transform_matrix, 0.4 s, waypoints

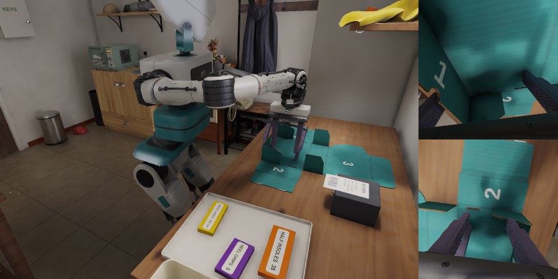R 508 -72 81, -1 0 -100, -100 10 1, 71. L 485 -13 21, -10 -50 -86, 99 -14 -4, 127. Base. Camera 581 -932 519, -37 82 -44, 92 40 -2
right matrix: -0.099 -0.995 -0.009 0.508 -0.995 0.099 0.001 -0.072 0.000 0.009 -1.000 0.081; gripper: 0.071
left matrix: 0.102 0.990 -0.102 0.485 0.856 -0.139 -0.498 -0.013 -0.507 -0.037 -0.861 0.021; gripper: 0.127
base: 0.000 0.000 0.000

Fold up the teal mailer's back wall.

right matrix: -0.106 -0.975 0.193 0.592 -0.994 0.104 -0.022 -0.085 0.001 -0.194 -0.981 0.092; gripper: 0.108
left matrix: 0.092 0.989 -0.115 0.483 0.862 -0.137 -0.488 -0.013 -0.498 -0.054 -0.865 0.006; gripper: 0.128
